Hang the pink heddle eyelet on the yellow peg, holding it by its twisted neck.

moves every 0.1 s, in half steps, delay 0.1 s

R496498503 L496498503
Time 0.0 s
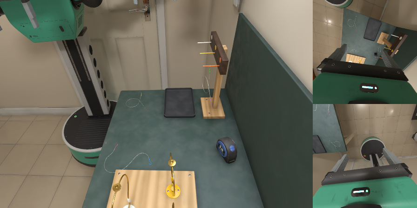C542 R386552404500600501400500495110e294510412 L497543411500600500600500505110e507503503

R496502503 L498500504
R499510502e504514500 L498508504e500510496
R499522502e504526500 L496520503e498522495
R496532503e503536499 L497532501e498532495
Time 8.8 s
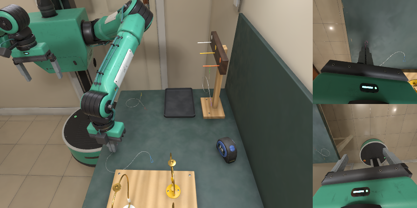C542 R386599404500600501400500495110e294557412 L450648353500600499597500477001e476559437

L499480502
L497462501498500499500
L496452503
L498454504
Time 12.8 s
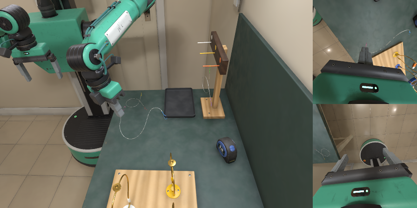C542 R386599404500600501400500495110e294558413 L463614364527596500573479434000e481545451

L548464542520542465500
L548466542522542464500
L547466544524540465500
L549466545527538464500
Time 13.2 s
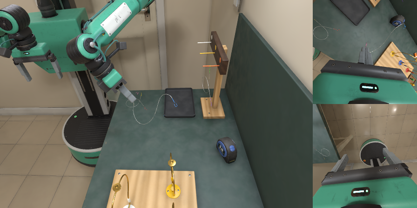C542 R386600404500600501400500495110e294557412 L474606373551586501540477412000e483542456

L551470546531536464500
L551472546533534465500
L549472545535530466500
L549472545537528467500
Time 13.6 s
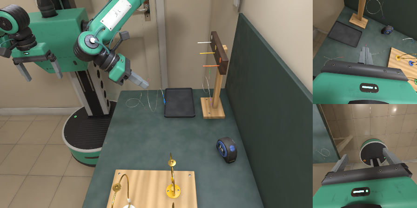C542 R386600404500600501400500495110e294557412 L486600383573569502510493401000e484537463

L550472543539526466500
L552474544539524466500
L552476544541522467500
L552476544542518465500
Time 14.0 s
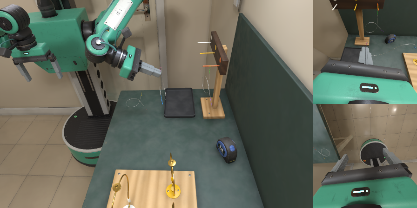C542 R386599404500600501400500495110e294558412 L499594393590544504490528404000e484532471

L555474543543514463500
L559474543540512464500
L557480537527506473500
L553486533512502481500
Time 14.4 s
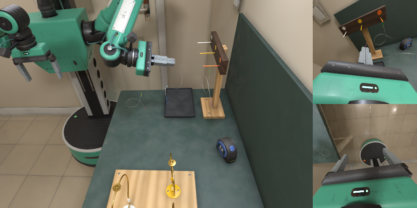C542 R386600404500600501400500495110e294558412 L511590401598521504492554416000e483529474

L542490523504500488500
L529494514e514508512
L515496505
L505498503
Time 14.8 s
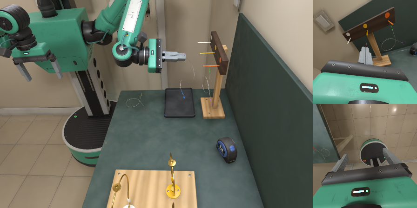C542 R386599404500600501400500495110e294558412 L520588405599514505496557418000e486529479

L501498503
hold
hold
hold
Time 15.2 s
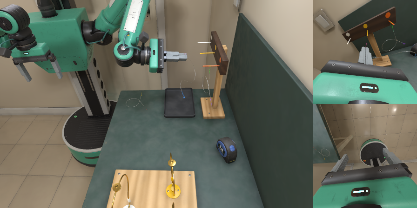C542 R386599404500600501400500495110e294558412 L520588405599514505496557418000e486529479

hold
hold
L494502490
L489508477
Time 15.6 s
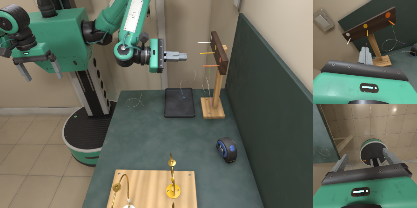C542 R386599404500600501400500495110e294557412 L520589404599514505496557418000e486530478

L484518465
L480526459
L478532458494496508500
L478534462488488516500
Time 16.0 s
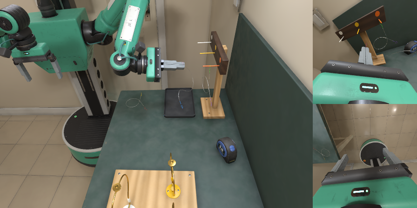C542 R386600404500600501400500495110e294558412 L517594397599515505496557418000e484532470

L481530471485484521500
L483526480484482523500
L485524486483482525500
L486524488480482526500
